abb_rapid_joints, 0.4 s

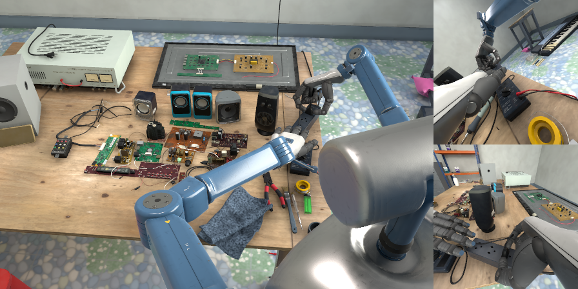R joints 37 47 4 48 79 -94 -35, 705 -665 493, -23 50 -83, 94 34 -6, 15, tips 26 41 155, 26 89 156, 9 64 89, -14 61 80, -31 59 73. L joints 70 -10 -99 79 38 -43 46, 585 -444 450, 9 -16 -98, -46 87 -18, 42, tips 79 -148 105, 38 -203 137, 6 -219 144, -25 -206 138, -57 -175 121. Torso joints 9. Camera -48 410 1575, 55 -45 -70, -64 -77 -2
T_ROB_R: MoveAbsJ [37.5,47.4,3.6,47.8,79.0,-94.2,-34.8], vmax, fine, tool0;
T_ROB_R: g_MoveTo 14.6;
T_ROB_R: Set_thumb [25.8,40.7,155.1];
T_ROB_R: Set_index [25.6,89.4,156.3];
T_ROB_R: Set_middle [8.8,63.7,89.0];
T_ROB_R: Set_ring [-14.4,61.1,79.9];
T_ROB_R: Set_little [-31.2,59.4,72.6];
T_ROB_L: MoveAbsJ [70.2,-9.6,-98.7,78.9,38.5,-42.6,46.1], vmax, fine, tool0;
T_ROB_L: g_MoveTo 42.1;
T_ROB_L: Set_thumb [78.8,-147.6,105.4];
T_ROB_L: Set_index [38.0,-203.4,137.2];
T_ROB_L: Set_middle [6.1,-218.6,143.9];
T_ROB_L: Set_ring [-25.1,-205.9,138.4];
T_ROB_L: Set_little [-56.7,-174.7,120.9];
Set_torso [8.9];

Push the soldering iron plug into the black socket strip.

T_ROB_R: MoveAbsJ [37.6,47.6,3.7,48.3,79.1,-94.7,-33.9], vmax, fine, tool0;
T_ROB_R: g_MoveTo 0.0;
T_ROB_R: Set_thumb [25.4,48.3,152.6];
T_ROB_R: Set_index [26.4,82.3,153.7];
T_ROB_R: Set_middle [8.8,63.9,89.4];
T_ROB_R: Set_ring [-14.6,61.5,79.6];
T_ROB_R: Set_little [-30.6,59.4,72.5];
T_ROB_L: MoveAbsJ [70.7,-10.0,-99.1,78.2,40.9,-43.4,45.0], vmax, fine, tool0;
T_ROB_L: g_MoveTo 27.3;
T_ROB_L: Set_thumb [79.4,-147.7,105.4];
T_ROB_L: Set_index [38.0,-203.5,137.1];
T_ROB_L: Set_middle [6.1,-208.7,153.7];
T_ROB_L: Set_little [-56.6,-174.0,120.5];
